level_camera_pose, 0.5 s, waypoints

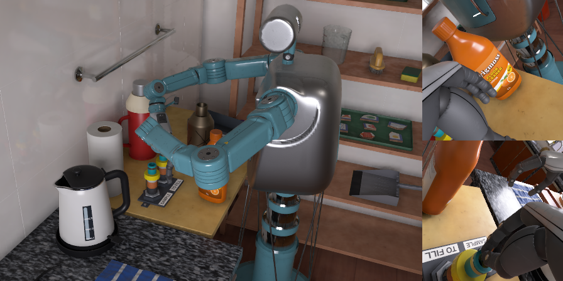R -126 892 1544, 0 100 -1, 30 -1 -95, 0, tips 15 46 121, 20 54 124, 4 53 123. L -62 870 1336, 3 100 -3, -66 0 -75, 67, tips 15 -5 125, 21 -88 126, 4 -88 125. Base. Camera 1849, 3 48 88, 100 -5 0
R469723636500600499530499405000t500500500i500500500m500500500 L484717584503600497434500425067t500500500i500500500m500500500 B500500500

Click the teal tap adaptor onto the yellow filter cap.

R469727637500600500530500405011t500490503i501506503m500508504 L484718584
